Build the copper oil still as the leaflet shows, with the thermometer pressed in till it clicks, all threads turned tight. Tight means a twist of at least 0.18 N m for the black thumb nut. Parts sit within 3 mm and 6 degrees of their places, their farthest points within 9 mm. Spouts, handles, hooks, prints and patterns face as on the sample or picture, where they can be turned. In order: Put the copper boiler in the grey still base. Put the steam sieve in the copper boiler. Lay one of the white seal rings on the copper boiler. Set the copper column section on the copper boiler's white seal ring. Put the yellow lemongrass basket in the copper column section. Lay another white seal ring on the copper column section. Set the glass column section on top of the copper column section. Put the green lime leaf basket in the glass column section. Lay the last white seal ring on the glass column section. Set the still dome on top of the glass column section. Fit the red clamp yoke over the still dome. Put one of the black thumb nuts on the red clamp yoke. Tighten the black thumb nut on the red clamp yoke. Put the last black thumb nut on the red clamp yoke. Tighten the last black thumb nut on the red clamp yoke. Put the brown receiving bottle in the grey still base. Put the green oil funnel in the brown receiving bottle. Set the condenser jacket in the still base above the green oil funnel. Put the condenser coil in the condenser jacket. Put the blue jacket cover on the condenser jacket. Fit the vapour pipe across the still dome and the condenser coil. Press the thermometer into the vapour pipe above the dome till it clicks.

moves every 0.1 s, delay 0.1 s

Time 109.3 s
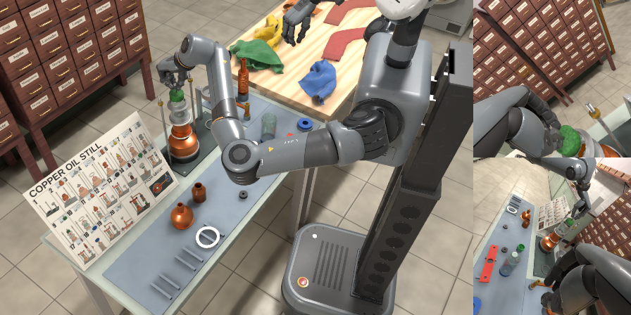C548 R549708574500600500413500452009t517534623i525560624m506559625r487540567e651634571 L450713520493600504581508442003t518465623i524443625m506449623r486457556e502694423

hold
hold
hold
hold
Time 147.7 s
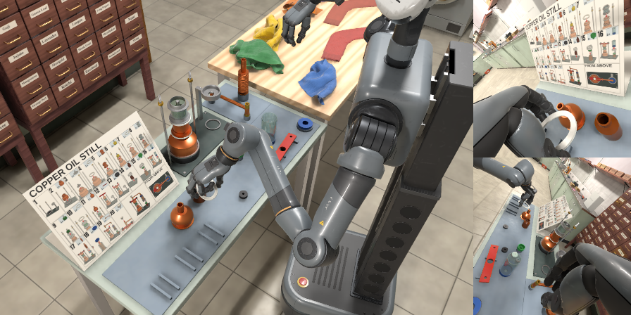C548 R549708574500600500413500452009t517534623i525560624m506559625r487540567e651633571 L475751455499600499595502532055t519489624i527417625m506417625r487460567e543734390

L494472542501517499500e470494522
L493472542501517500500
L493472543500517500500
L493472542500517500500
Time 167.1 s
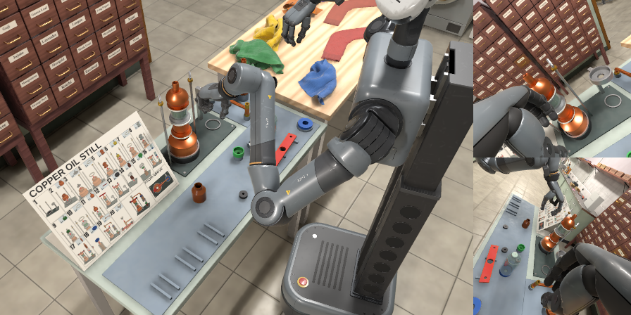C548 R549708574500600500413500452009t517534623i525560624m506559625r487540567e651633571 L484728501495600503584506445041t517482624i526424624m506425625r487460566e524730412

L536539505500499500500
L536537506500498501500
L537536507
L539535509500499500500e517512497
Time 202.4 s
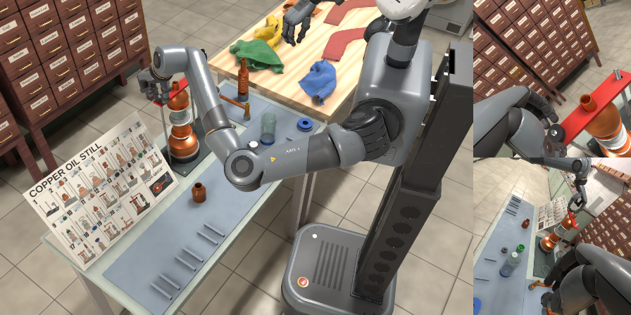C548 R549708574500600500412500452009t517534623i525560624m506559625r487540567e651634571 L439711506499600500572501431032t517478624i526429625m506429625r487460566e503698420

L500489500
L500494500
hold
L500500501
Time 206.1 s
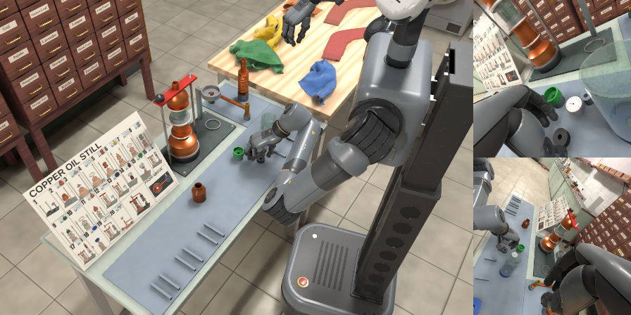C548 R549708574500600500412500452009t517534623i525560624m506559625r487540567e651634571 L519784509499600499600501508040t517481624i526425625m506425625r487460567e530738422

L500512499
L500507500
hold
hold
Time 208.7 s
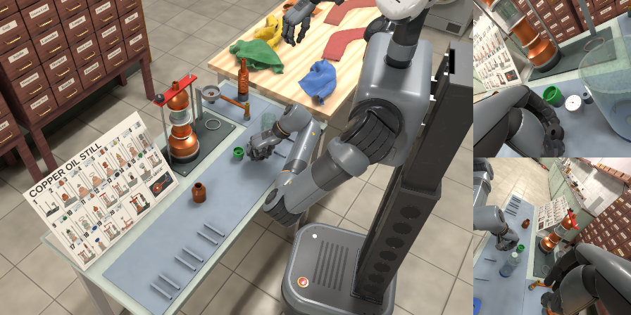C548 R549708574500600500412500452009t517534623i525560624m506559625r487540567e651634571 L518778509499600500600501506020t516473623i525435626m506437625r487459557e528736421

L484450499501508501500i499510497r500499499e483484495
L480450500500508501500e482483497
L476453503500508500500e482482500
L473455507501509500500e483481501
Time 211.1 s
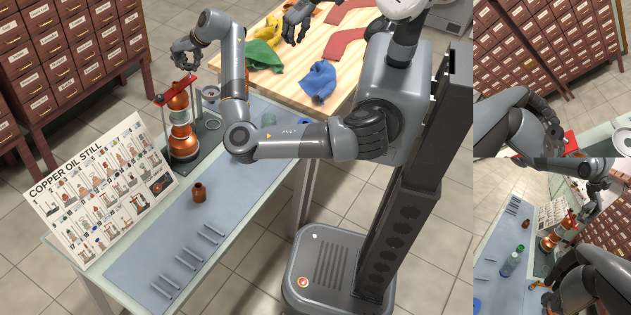C548 R549708574500600500412500452009t517534623i525560624m506559625r487540567e651634571 L460704535499600505590504457020t516473624i525436625m506437625r486458556e503696441

hold
L500502499
L500504500499501499500
L500506501498501499500
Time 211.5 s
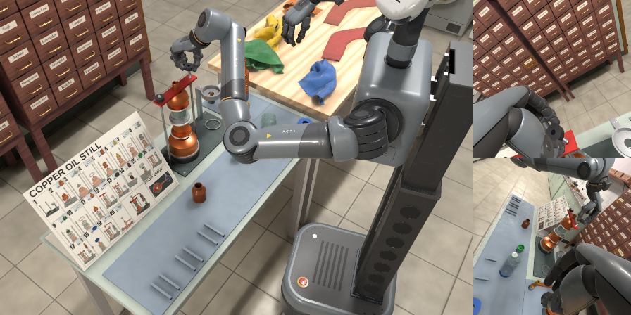C548 R549708574500600500412500452009t517534623i525560624m506559625r487540567e651634571 L460705535499600505590503457020t516473624i525436625m506437625r486458556e503697441

L500506501
L500505500
L500505500
L500505500
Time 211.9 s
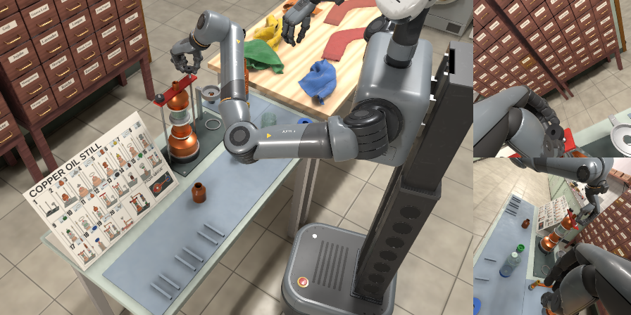C548 R549708574500600500412500452009t517534623i525560624m506559625r487540567e651634571 L460708535499600504590502456020t516473624i525436625m506437625r486458556e504697441

L500506500
L500506500t503486497
L501505500
L501505500
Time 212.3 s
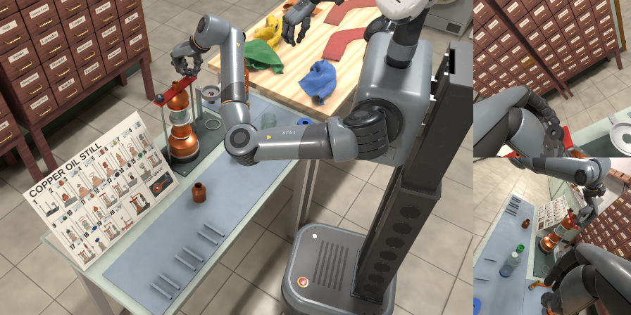C548 R549708574500600500412500452009t517534623i525560624m506559625r487540567e651634571 L460710535500600504590502456020t517473624i525436625m506437625r486458556e504699441

L500504500
hold
L500500500
hold
hold
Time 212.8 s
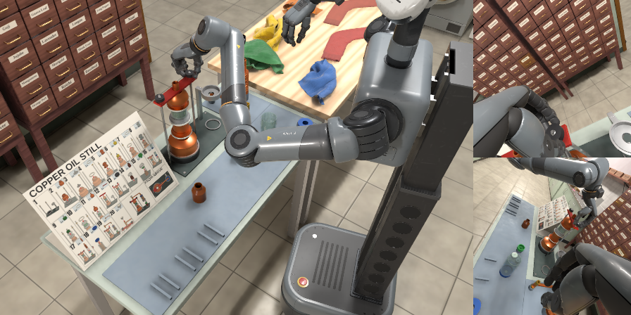C548 R549708574500600500412500452009t517534623i525560624m506559625r487540567e651634571 L460711535499600504590502456021t517474624i525435625m506437625r486458556e504699441

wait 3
Lt501492498i500505498m500503499
Lt500499500i500501500m500501500
Lt500501500i500499500m500499500
Lt500501500i500498500m500498500
Lt500502500i500498500m500498500
Lt500502500i500497500m500497500
Lt500507500i501492500m500490500r500501503
Lt500505500m500491500r500501505
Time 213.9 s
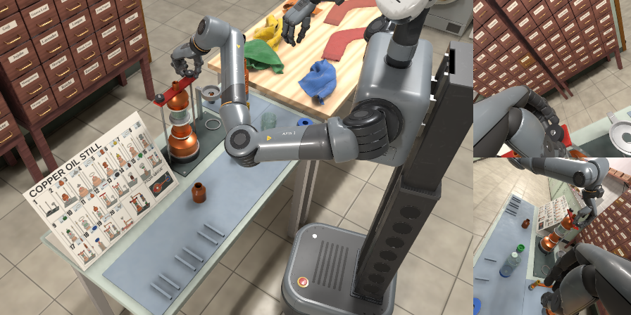C548 R549708574500600500412500452009t517534623i525560624m506559625r487540567e651634571 L460711535500600504590502456030t517478624i526431625m506433625r487458557e504699441

Lt500503500m500494500r500501505
Li500499500r500501506
Lt500499500r500501505
Li500501500r500501505
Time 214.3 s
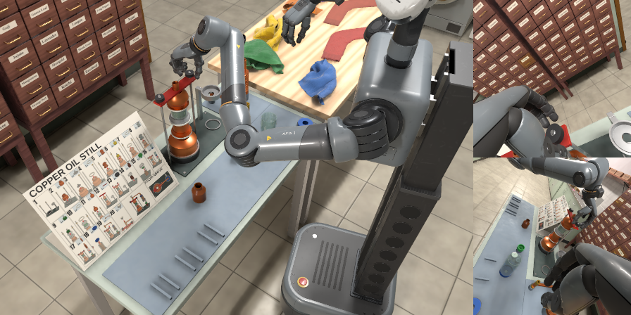C548 R549708574500600500412500452009t517534623i525560624m506559625r487540567e651634571 L460711535499600504590502456038t517481624i526426625m506426625r487459563e504699441

hold
hold
L495499503498500500500
L489499505496500500500
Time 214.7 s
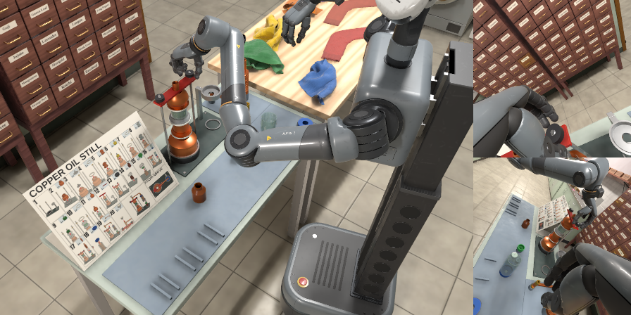C548 R549708574500600500412500452009t517534623i525560624m506559625r487540567e651634571 L459711535500600502590501457037t517480624i526427625m506427625r487460567e504698442

L484499500
L480500495499499501500i500500499
L477500500t500491499
L478501511500499500500t501488499
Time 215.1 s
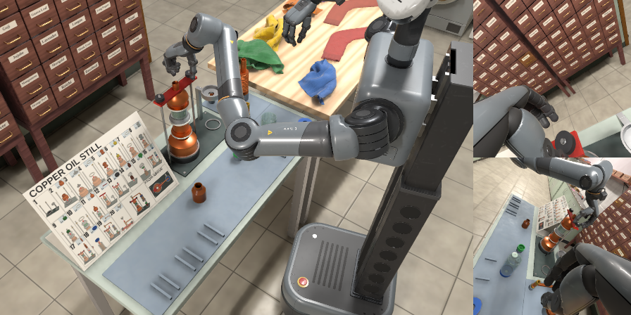C548 R549708574499600500412499452009t517534623i525560624m506559625r487540567e651634571 L451711534499600499590500457046t513489624i526427625m506426625r487460567e504695444

L491501526t504486499
L506500533t504490499
L521500517500499501500t504495499
L527499494t501502500
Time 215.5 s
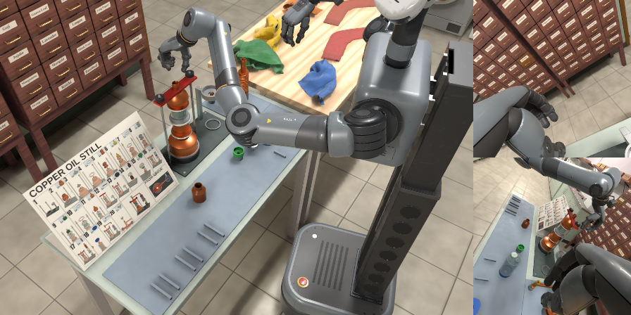C548 R549708575500600500412500452009t517534623i525560624m506559625r487540567e651634571 L452711544500600499591500458032t517475623i526427624m506427625r487460567e505693453

L517499478t500505501
L502499474501499500500t499505501
R498500499 L489501478t497504501
L480502484499499499500t493500500e496495489
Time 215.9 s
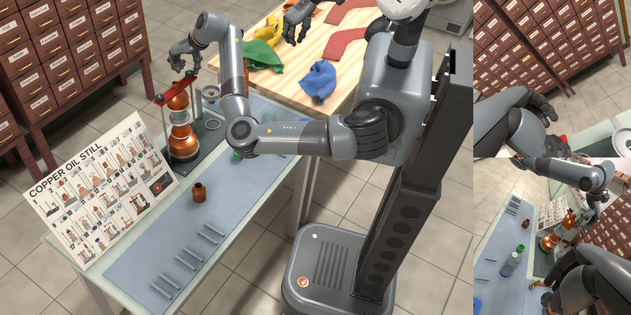C548 R550708574499600500412499452009t517534623i525560624m506559625r487540567e651634571 L457711537499600500591501459043t521486624i526427624m506427625r487460567e504697445

L475502496t493494499e498491501
L475502509500499500500t496488499
L488502525t501486499
L504500534t503490499
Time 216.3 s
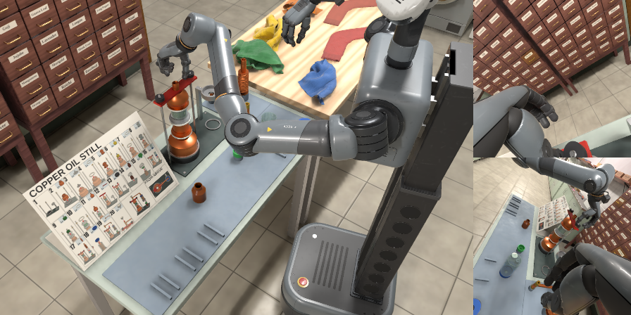C548 R548708573500600500413500452009t517534623i525560624m506559625r487540567e651634571 L448712538500600500592500460036t512480623i526427624m506426625r487460567e504693450

L521499518t504495499
R504499500 L528498495500499501500t502501500
L517499479t502504501
R498499496 L502500474
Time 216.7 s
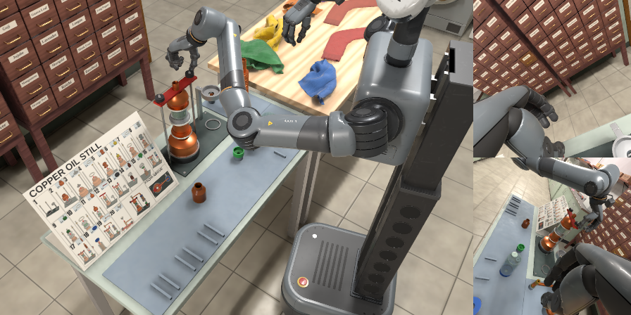C548 R550708575499600500412499452009t517534623i525560624m506559625r487540567e651634571 L457711542499600499592501460032t517475623i526427624m506427625r487460567e505695451

L489501477500499499500t498505501
L480502484t494501500
L475502496499499500500t494494499
L475502509500499500500t496489499
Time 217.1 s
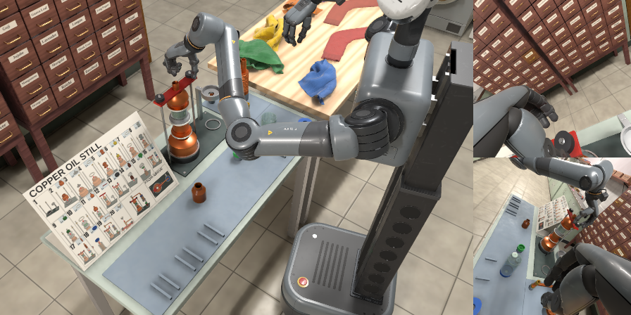C548 R550708574499600500412499452009t517534623i525560624m506559625r487540567e651634571 L453711534500600500592500461047t516490624i526427624m506427625r487460567e504697445

L487502525t501487499e503487523
R500501503 L503501533t503489499e505488526
L520500519500499501500t505493500e503499510
L527499496t503500500
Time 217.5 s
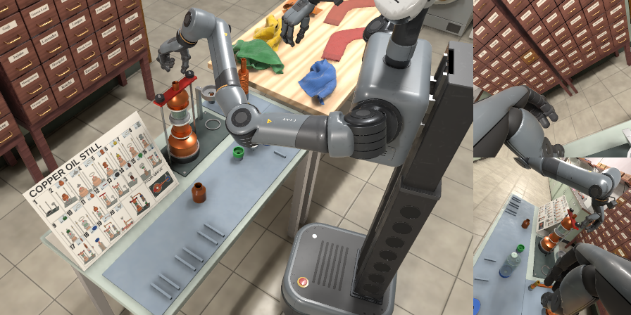C548 R548708574500600500412500452009t517534623i525560624m506559625r487540567e651633571 L450712543500600500593500462034t514477623i526427624m506426625r487460567e505692453

L518499480t502503501
L504500474t501505501
L493501478
L487501483499498500500t494502500
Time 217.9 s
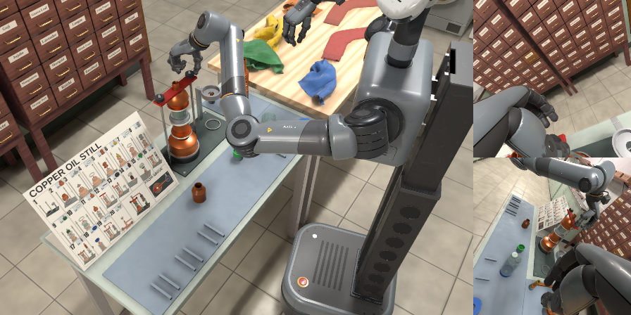C548 R549708574499600500412499452009t517534623i525560624m506559625r487540567e651633571 L457711536499600500593501463041t521485624i526427624m506427625r487460567e504697445

R498500499 L484501488t494496499
L484502492t495493499
L492502490t498491499
R500500501 L504500489
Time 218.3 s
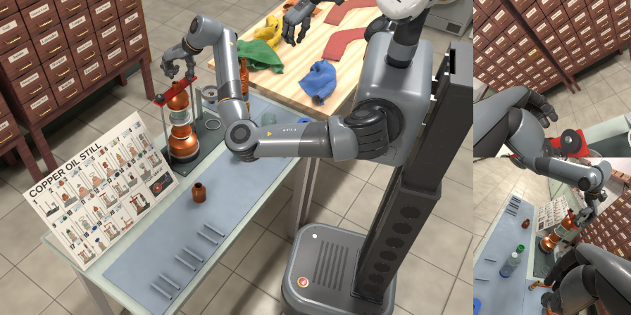C548 R549708574500600500412500452009t517534623i525560624m506559625r487540567e651633571 L452712532499600500593501464039t515482624i526427624m506426625r487460567e504697443

L516500500500499500500t502498500
L522500514t502501500
L516500515
L506500508
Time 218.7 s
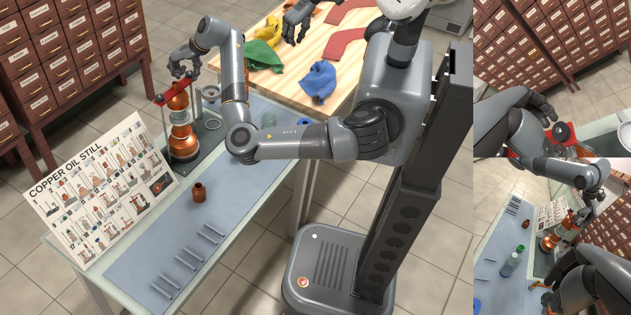C548 R549708574500600500412500452009t517534623i525560624m506559625r487540567e651633571 L459712534499600500594501465036t516479623i526427624m506427625r487460567e504699443

hold
hold
L500500498
hold
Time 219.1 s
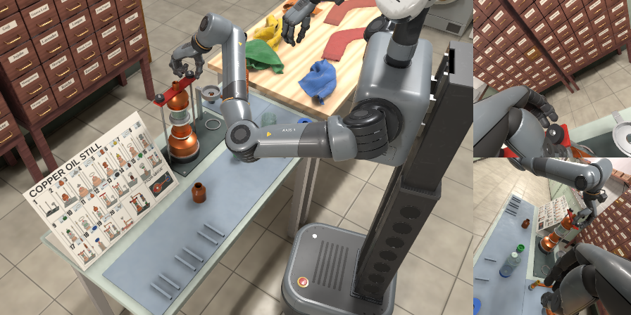C548 R549708574500600500412500452009t517534623i525560624m506559625r487540567e651633571 L460712535499600500594501465037t516480623i526427624m506427625r487460567e505699444

L500500503
L500500517
L498500528
L492499518
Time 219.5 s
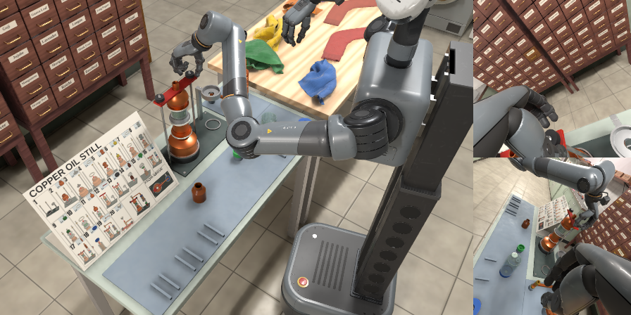C548 R549708574500600500412500452009t517534623i525560624m506559625r487540567e651633571 L459712541499600499594500465037t516480623i526427624m506426625r487460567e506696450

L487499501501500500500
R500500499 L494500488e496500489
L502500482
L501500480
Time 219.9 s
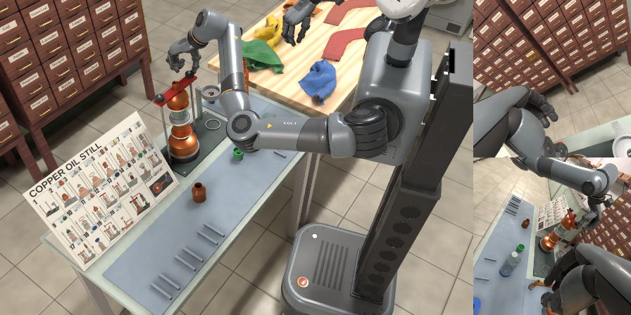C548 R549708574500600500412500452009t517534623i525560624m506559625r487540567e651633571 L457712540499600501594501465037t521480623i526427624m506427625r487460567e505696448

L494500480t495500500
L486501483
L481501485t493496500
R497500498 L487501482t492492499
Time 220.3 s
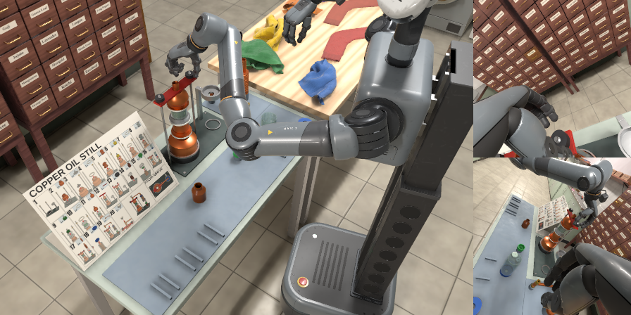C548 R550708575499600500412499452009t517534623i525560624m506559625r487540567e651633571 L455712534499600500594501465047t520490624i526427624m506427625r487460567e504697444

L497502481t492487499
L512502498t499494499
R502500501 L521500517t502499500
R503500503 L518499518t503502500
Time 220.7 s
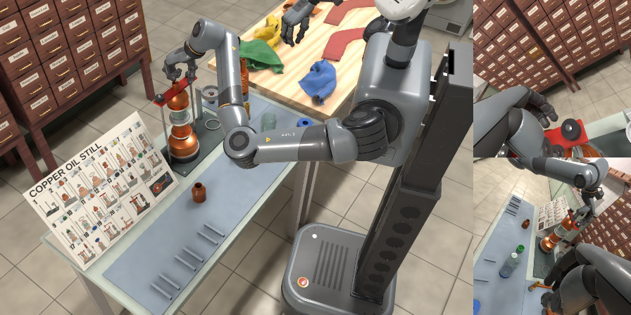C548 R548708573500600500413500451009t517534623i525560624m506559625r487540567e651633572 L457712532499600501594501465035t514478623i526427624m506426625r487460567e504699442

R502500503 L509500510
Lt501501500
hold
R499499498 L498500497
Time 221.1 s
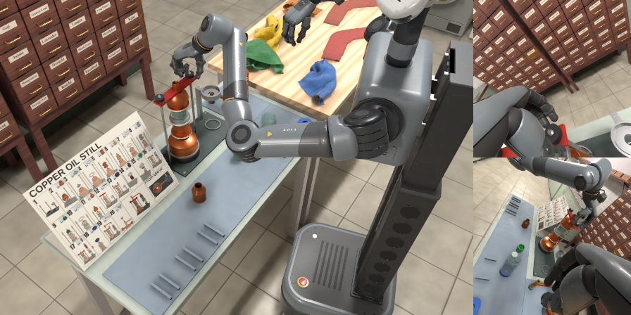C548 R549708574500600500412500452009t517534623i525560624m506559625r487540567e651633571 L460712535499600500594501465037t516480623i526427624m506427625r487460567e505699444

hold
Lt500498500i500502500m500503500
Lt500495500i500504500m500505500
Lm500505500
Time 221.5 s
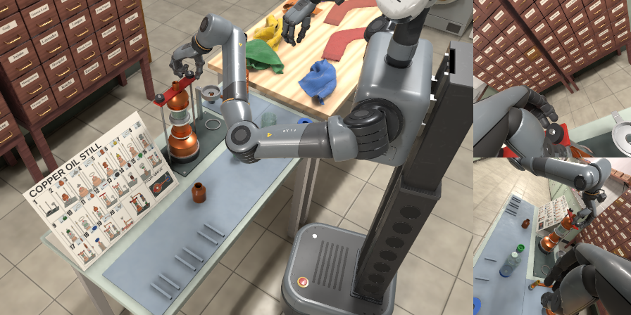C548 R549708574500600500412500452009t517534623i525560624m506559625r487540567e651633571 L460712535499600500594501465035t517479623i526427624m506428625r487460567e505699444

Lt500496500i500504500m500505500
R500500499 Lt500496500i500504500m500501500
Lt500501500i500504500
Li500504500
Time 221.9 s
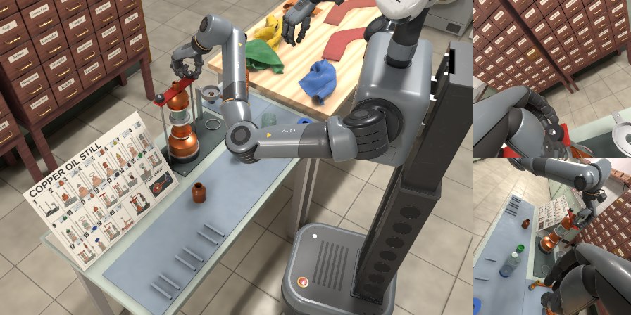C548 R549708574500600500412500452009t517534623i525560624m506559625r487540567e651633571 L460712535499600500594501465027t517475624i525433624m506431625r487460567e505699444

Li500504500
Lt501495499i500502499m500504498
Lt502484497i500506498m500508497r500500497
Lt502481496i499507498m500510497
Lt502479494i499509498m500512496r500500497
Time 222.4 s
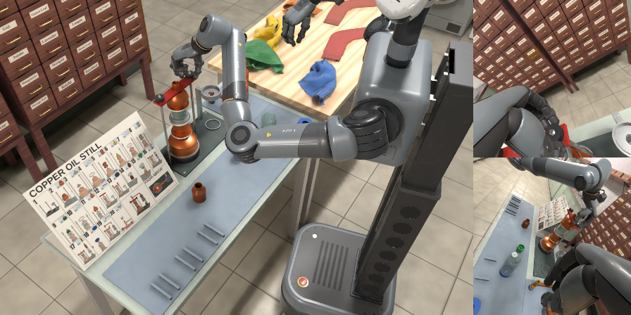C548 R549708574500600500412500452009t517534623i525560624m506559625r487540567e651633571 L460713535499600500594501465024t517474623i525435624m506431625r487460565e505699444

Lt502476493i499511497m500514495r500500497
Lt503473491i499513496m500516494r500500497
Lt504470489i499515495m500518493r500500497
L500500499500501500500t506465485i499517494m500521491r500500497
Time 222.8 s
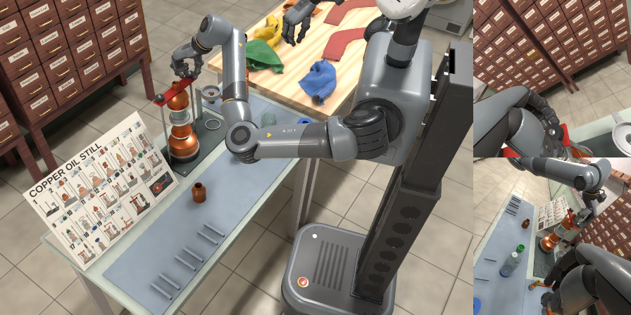C548 R549708574500600500412500452009t517534623i525560624m506559625r487540567e651633571 L460712535499600500594501465023t515473623i525436624m506431625r487460561e505699444

L500500499500507500500
L500499500500513499500t506464484i498519493m500522490r500499497
L500499500500516499500t506464485
L500499500500517500500
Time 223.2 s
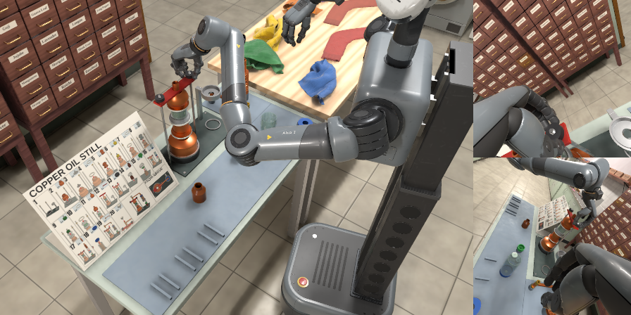C548 R549708574500600500412500452009t517534623i525560624m506559625r487540567e651633571 L460712535499600500588501452022t517472623i525435624m506433625r487459558e504699442

L500499500500517500500t503470489i499517494m500516493r500499499
L500500500500517500500m500510496e497496492
L500499500500517500500t501467486i498519493m500511495r500499499
L500499500500517500500t500464484i498521492m500512495r500499499
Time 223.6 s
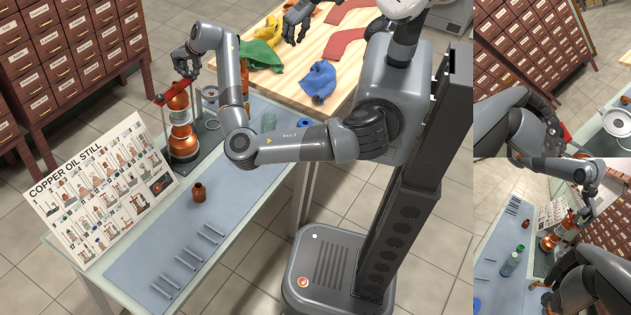C548 R549708574500600500412500452009t517534623i525560624m506559625r487540567e651634571 L460712535499600500573501431019t520472623i525435625m506438623r487458557e504699438

L500500500500517499500
L501499500500517499500m500511495
L501500501500495500500t497465484i498523491
hold
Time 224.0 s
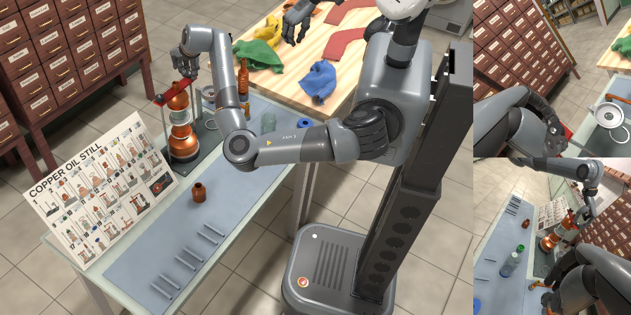C548 R549708574500600500412500452009t517534623i525560624m506559625r487540567e651634571 L460713535499600500562501421018t522471623i525434625m506439623r486457556e503699436

Lt496466485
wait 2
Lt497478492i499514495m500507497
Lt499496499i500502499m500501499
Lt500501500i500499500m500499500
Lt500501500i500498500m500499500
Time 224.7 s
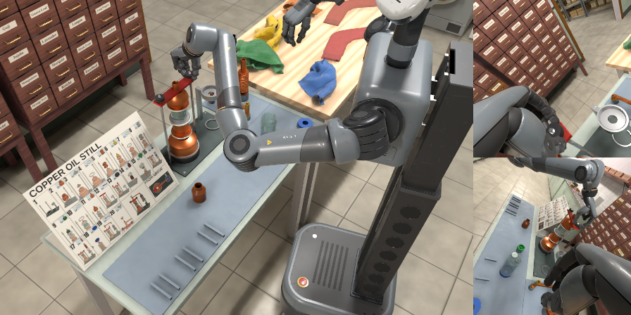C548 R549708574500600500412500452009t517534623i525560624m506559625r487540567e651634571 L460712535499600500565501424020t521472623i525433625m506437623r486457556e503699437

Lt499501500i500498500m500498500
Lt499502500i500497500m500497500
Lt498505500i500496500m500493501r500501503
Lt496505500m500492501r500501505
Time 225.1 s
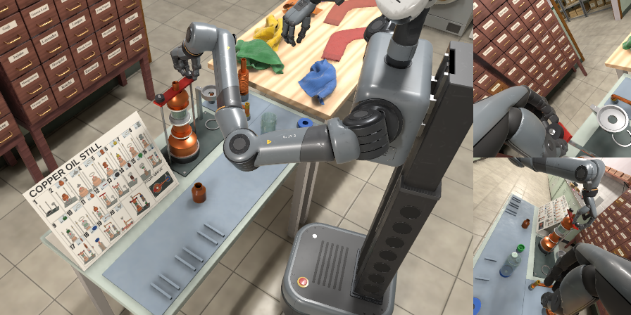C548 R549708574500600500412500452009t517534623i525560624m506559625r487540567e651634571 L460712535499600500564501423026t521475623i526430625m506435623r486457556e503698437

Lt496503500m500495501r500501505
Lr500501506
L500497499t499499500r500501505
L500491499i500501500r500501505
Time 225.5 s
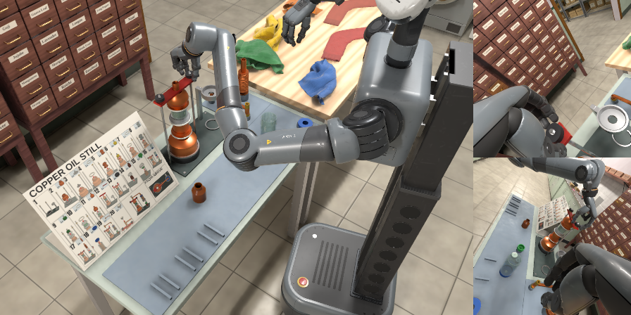C548 R549708574500600500412500452009t517534623i525560624m506559625r487540567e651634571 L460712535499600500564500423034t517479623i526428625m506428624r487459564e503698437

L500487500
L500487500
L500489500
hold
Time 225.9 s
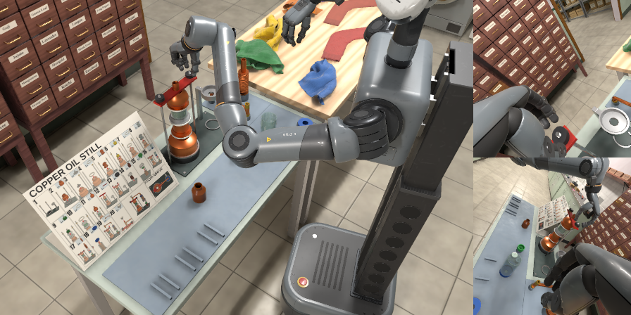C548 R549708574500600500412500452009t517534623i525560624m506559625r487540567e651634571 L460707535499600500564501424032t517478623i526429625m506428624r487460567e503696438

hold
hold
L501488498502494498500t500505500i500495500m500496500
L501476494504488496500t500510500i501490500m500490500
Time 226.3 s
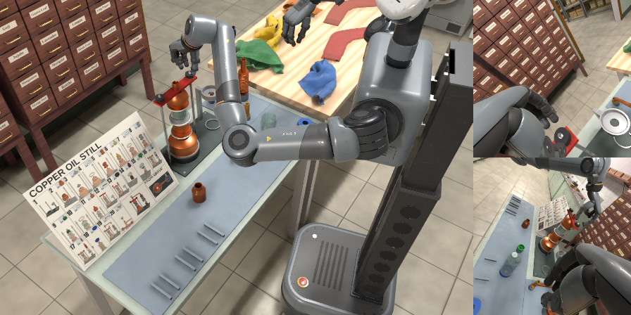C548 R549708574500600500412500452009t517534623i525560624m506559625r487540567e651634571 L460706534500600500565500424033t517478623i526429625m506428624r487460567e503696438

L505476484505485496500t500515500i501485500m500485500
L508483474506484495500t500516500i501484500m500484500
L509490468506484495500
L509495466506484496500
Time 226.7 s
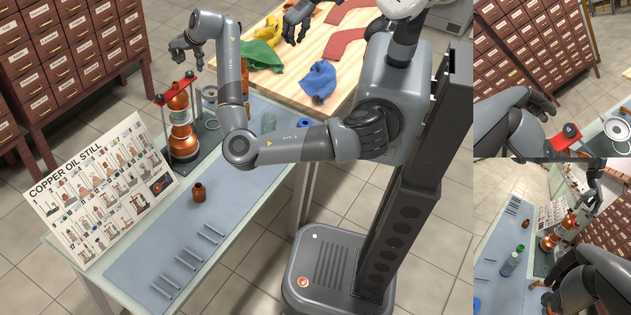C548 R549708574500600500412499452009t517534623i525560624m506559625r487540567e651634571 L463697527505599510581502441065t517494624i527412625m506412625r487460567e502696434

L508502467506484496500
L507509468506484496500
L506516470507484496500
L505520471507485497500
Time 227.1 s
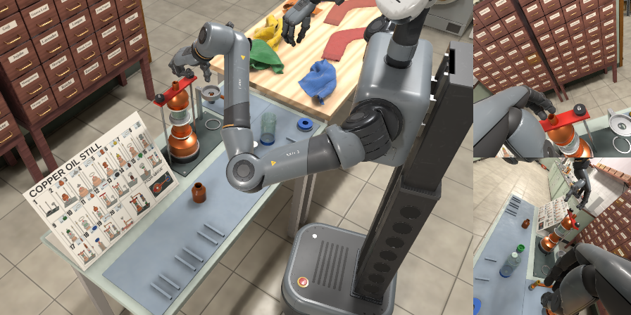C548 R549708574500600500412500452009t517534623i525560624m506559625r487540567e651634571 L466700511507597524594502466072t517497624i528409625m506409625r487460567e506706419

L504523472507484498500
L502524475507484498500e518521474
L502526477507484498500e519520475
L502527478507484499500
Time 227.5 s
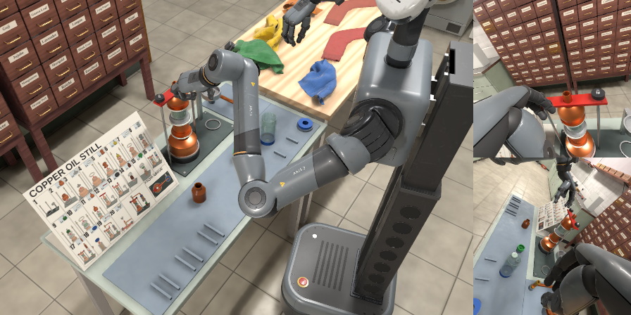C548 R549708574500600500412500452009t517534623i525560624m506559625r487540567e651634571 L468710500502593536600502490072t517497624i528409625m506409625r487460567e515716407

L502528478507484500500
L502528478507485500500
L503528479507485500500
L503528479507484501500
